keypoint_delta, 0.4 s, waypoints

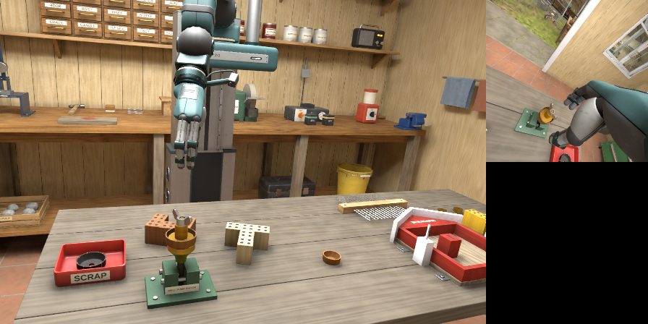R -88 186 661, 0 100 0, -2 0 -100, 62, tips 15 8 125, 21 85 125, 4 86 126. Base. Camera 445, 2 28 96, 100 -7 0

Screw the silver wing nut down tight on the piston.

done
